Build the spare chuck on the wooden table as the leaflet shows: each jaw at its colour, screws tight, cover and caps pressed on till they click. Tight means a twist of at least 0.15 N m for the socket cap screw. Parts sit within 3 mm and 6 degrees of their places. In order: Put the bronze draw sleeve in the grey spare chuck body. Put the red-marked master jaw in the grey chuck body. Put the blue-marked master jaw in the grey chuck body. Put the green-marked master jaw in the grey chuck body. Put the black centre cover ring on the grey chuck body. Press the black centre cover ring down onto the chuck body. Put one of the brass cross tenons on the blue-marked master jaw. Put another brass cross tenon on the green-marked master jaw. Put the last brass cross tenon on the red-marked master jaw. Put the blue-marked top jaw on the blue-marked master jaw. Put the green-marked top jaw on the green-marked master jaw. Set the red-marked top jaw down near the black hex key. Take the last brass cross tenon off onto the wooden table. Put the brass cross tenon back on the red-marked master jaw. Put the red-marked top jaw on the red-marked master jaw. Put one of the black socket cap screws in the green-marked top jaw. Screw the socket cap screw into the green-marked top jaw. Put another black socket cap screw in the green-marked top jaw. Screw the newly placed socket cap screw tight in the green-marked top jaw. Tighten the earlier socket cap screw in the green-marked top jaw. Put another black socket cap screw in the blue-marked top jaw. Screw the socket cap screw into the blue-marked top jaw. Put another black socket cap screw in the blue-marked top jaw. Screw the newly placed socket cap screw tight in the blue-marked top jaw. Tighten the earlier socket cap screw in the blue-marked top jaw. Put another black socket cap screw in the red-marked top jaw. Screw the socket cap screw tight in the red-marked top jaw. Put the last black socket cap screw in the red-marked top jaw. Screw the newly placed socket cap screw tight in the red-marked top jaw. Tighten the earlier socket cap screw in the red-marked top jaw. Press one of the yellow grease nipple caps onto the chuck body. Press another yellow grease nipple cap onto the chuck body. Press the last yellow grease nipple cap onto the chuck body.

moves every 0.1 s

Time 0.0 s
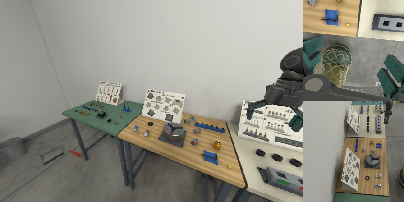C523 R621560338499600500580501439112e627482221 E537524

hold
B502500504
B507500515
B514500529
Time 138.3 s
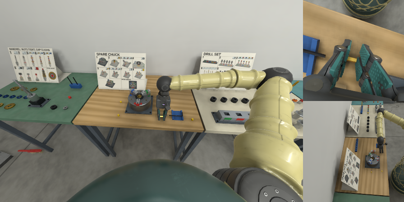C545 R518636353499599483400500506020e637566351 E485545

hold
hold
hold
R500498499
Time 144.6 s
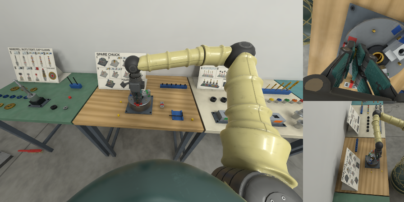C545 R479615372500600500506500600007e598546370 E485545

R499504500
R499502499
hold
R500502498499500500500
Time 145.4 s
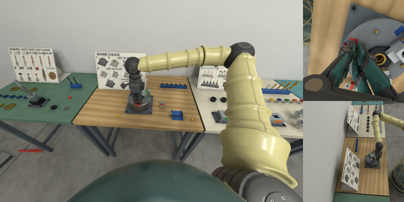C545 R479616371500600499506501600007e598547370 E485545

R500501501
R500501501
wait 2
R500500500
R500499500
hold
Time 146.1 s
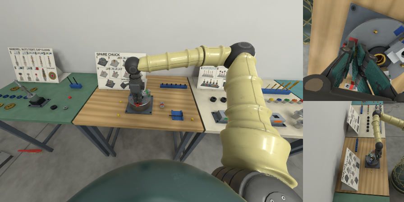C545 R479616371500600499506501600007e598547370 E485545

R500499500500500500510
R499499500500500500508
hold
R500500500
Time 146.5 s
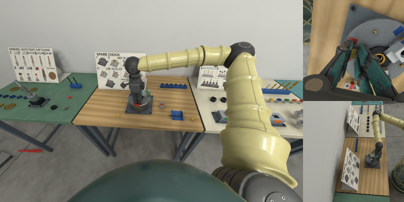C545 R479616372500600499506501600015e598546370 E485545

R500499500
R500495500501501500500e501501500
R502490500501504500505
R508484501501510500500
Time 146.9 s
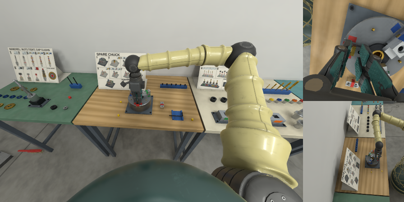C545 R480613372500600500510500599020e599546370 E485545

R516480503501518500509
R526483504500526500500e526491486
R535489507500532500508e534497483
R542495508499534500500e539501480
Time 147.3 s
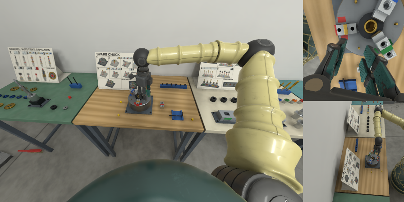C545 R493607374500600501550500587037e610542364 E485545

R544499508499535500507e538504479
R541505507500535499500e536505480
R538511507500535499503e532507481
R531521506500535500500e527510484
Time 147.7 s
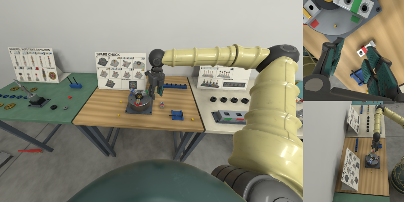C545 R511610377500600500587500549048e626545355 E485545

R526530505500535500500e522514488
R522534505500533500500e515516492
R518533504500530499500e513514494
R513525502500522500500
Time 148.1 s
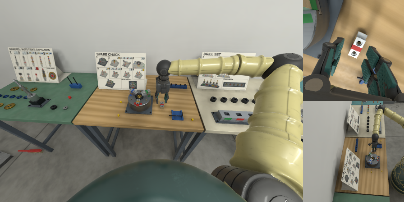C545 R520625379500600500600500503048e634551351 E485545

R508515501500514500500
R504506500500507500500
hold
hold
hold
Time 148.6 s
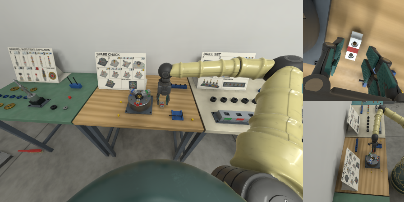C545 R521627379500600500600500494048e636553349 E485545

R499500500
R499503500500500500493
R499507499
R499511499500500500490
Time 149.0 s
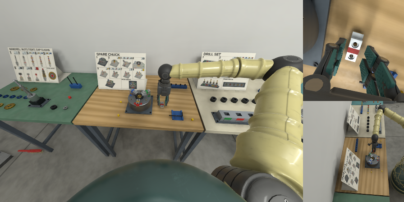C545 R521630379500600500600500494038e636553350 E485545

R499514499
R499514500
R499511500
R500506500
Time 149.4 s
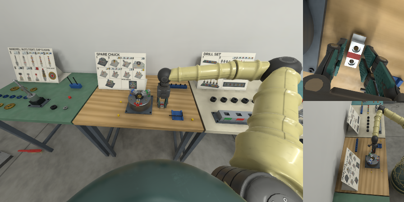C545 R521635379500600499600500494037e635554351 E485545

R500502499
hold
hold
R499499500501500500474
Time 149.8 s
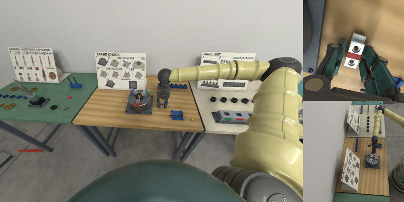C545 R521635379500600500600500494037e635555351 E485545

hold
R500500500
hold
hold
hold
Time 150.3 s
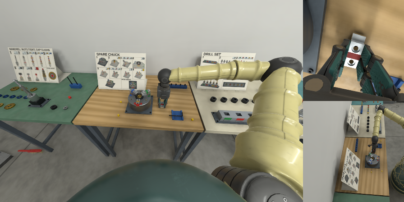C545 R521635379500600500600500494024e635555351 E485545

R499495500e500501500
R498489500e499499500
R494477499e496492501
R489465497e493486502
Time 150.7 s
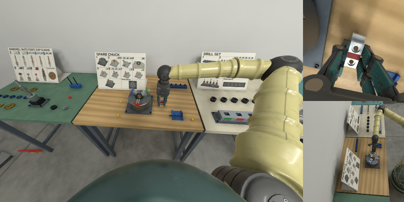C545 R519628379499600500600501494024e634554351 E485545

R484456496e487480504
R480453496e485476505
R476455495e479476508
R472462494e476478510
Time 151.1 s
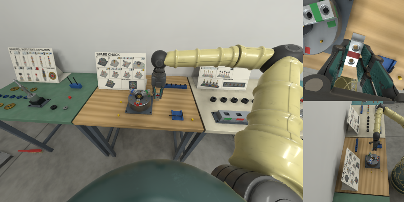C545 R510609377500600501600500494025e628544353 E485545

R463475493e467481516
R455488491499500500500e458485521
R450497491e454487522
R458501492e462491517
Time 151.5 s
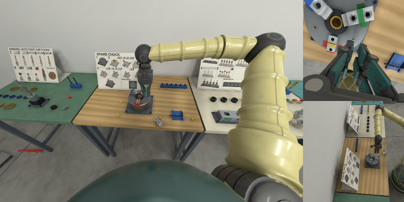C545 R491604374500600500600500494011e612536361 E485545

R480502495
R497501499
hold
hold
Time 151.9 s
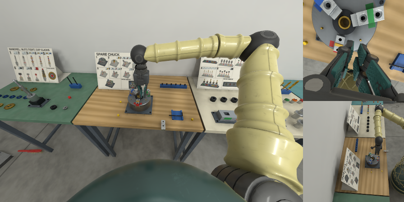C545 R488604373500600500600500494011e606535363 E485545

hold
R502500495500496500506
R507500490499490500521
R513500483498482500500
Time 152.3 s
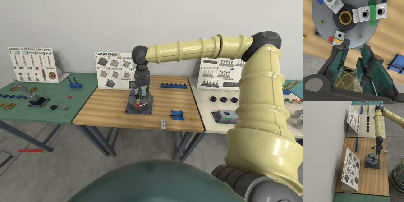C545 R490604371500600499600500501025e608535362 E485545

R518501476497475499525e517509494
R520504473497470499500e518513495
R521509472496468498524e516513496
R520516473496467498500e512514497
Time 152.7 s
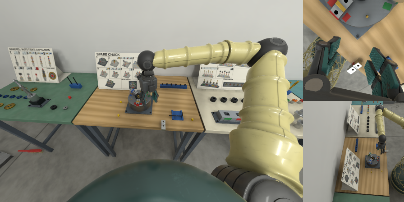C545 R499607359503600495587500549069e616540360 E485545

R519521474497466497520e512514498
R519522475497466497500e508514499
R518523475497467497508e507514500
R518524475498467496500e506513501
